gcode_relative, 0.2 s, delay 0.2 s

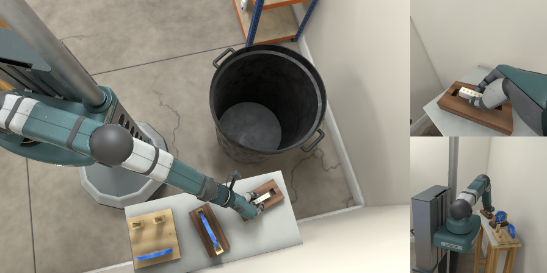R 106 743 922, -45 51 -73, 75 66 1, 5, tips 16 33 124, 15 61 126, 6 44 70. Base. Camera 201 575 1994, -25 -6 -97, -22 97 -1

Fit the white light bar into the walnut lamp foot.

G91 G1 X0.0 Y0.0 Z0.0 A0.0 B0.0 C0.0 S15.4
M100 (thumb) 0.1 -7.7 0.0
M100 (index) 0.0 7.1 0.1
